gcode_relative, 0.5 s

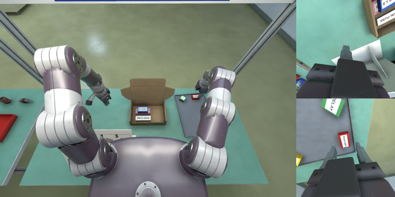R 562 -404 82, 10 -5 -99, 99 7 10, 62. L 399 269 202, -2 1 -100, -63 -77 1, 0. Base. Head 0 58. Camera 12 -1 884, 53 0 -85, 0 -100 0

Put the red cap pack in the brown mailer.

T1 G91 G1 X4.4 Y-2.9 Z-21.8 A1.0 B2.1 C-1.0 S62.1
T2 G91 G1 X-0.3 Y0.3 Z0.0
